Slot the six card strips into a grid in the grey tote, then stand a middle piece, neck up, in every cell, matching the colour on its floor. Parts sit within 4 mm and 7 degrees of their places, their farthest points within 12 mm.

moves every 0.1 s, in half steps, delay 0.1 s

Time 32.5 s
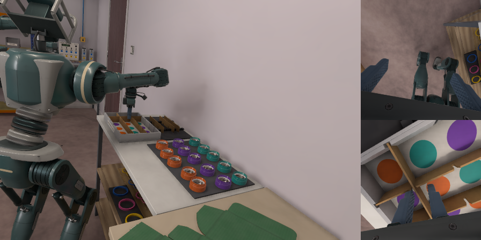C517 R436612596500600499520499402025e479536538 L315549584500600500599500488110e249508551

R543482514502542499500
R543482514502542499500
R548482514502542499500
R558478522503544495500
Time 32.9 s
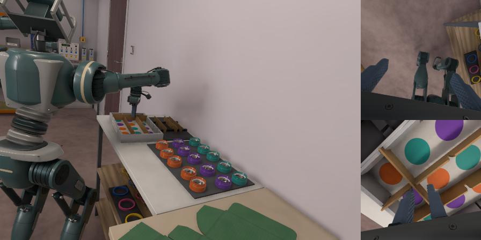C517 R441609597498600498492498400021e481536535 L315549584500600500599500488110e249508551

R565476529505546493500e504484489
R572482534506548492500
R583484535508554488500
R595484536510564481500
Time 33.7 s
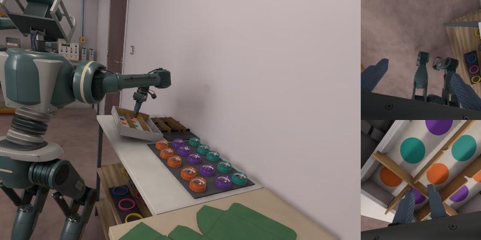C517 R443606595483598488481484403023e482537534 L315549584500600500599500488110e249508551

R518492522
hold
R512494518
hold
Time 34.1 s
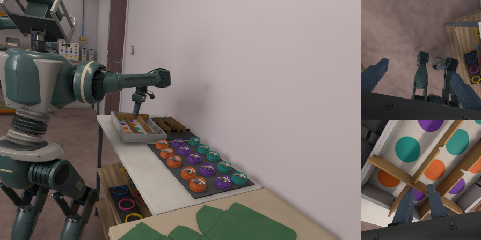C517 R443606595487599489478486403024e481536534 L315549584500600500599500488110e249508551

R513494515
R511494514
R510494512
R510494512
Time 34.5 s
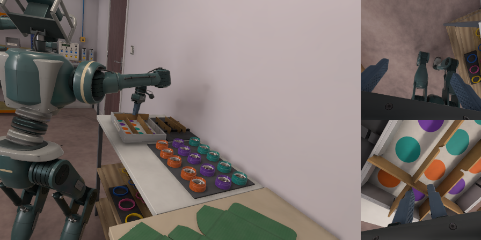C517 R443606595488599490477487403024e481536534 L315549584500600500599500488110e249508551

R509494511
R508496509
hold
R508494509
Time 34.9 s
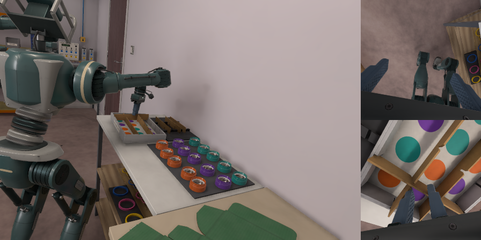C517 R442606595489599491477489403024e482536534 L315549584500600500599500488110e249508551

hold
R508494509504508499500
R506494508506500498500
R504494507507488496500
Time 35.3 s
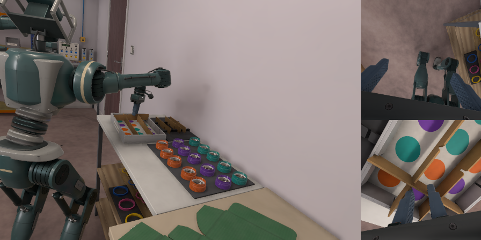C517 R442606595490599492479490403023e482536534 L315549584500600500599500488110e249508551

R502494506509476495500e497490503
R499496506509468492500
R497496505511464494500
R493496504511460494500
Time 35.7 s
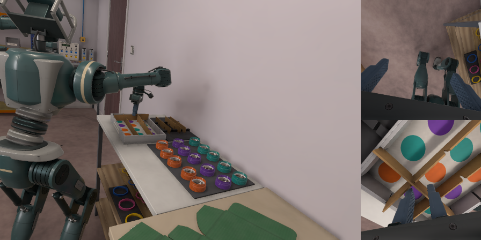C517 R442606595495600495499495400025e482535534 L315549584500600500599500488110e249508551

R490500498508460494500
R489500496508460494500
R491500495506462495500
R493500495506468495500
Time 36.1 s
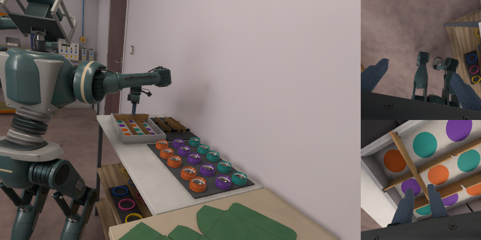C517 R440606595500600500528500404025e482535534 L315549584500600500599500488110e249508551

R495500497505476496500
R497500500502486499500
R497500500500494500500
R500500500500498500500
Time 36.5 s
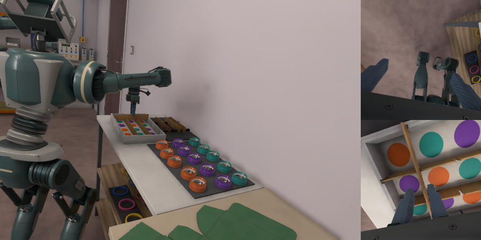C517 R439606594501600502539501408025e482535533 L315549584500600500599500488110e249508551

hold
hold
R504508499500498497500
R510516500501496494500
R512518498501494494500
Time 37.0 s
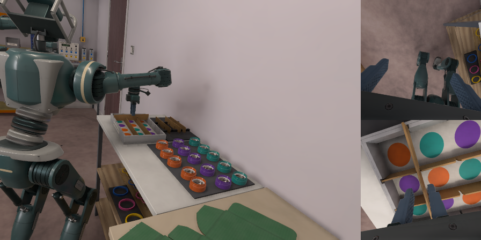C517 R440607594502600502540501409025e482535533 L315549584500600500599500488110e249508551

R510514500499494496500
hold
hold
R500500500
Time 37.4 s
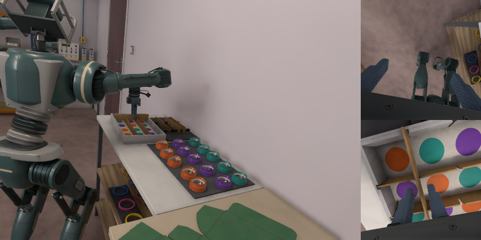C517 R441609594505600502543500410025e482536534 L315549584500600500599500488110e249508551

R500500500500500500475
hold
hold
hold
hold
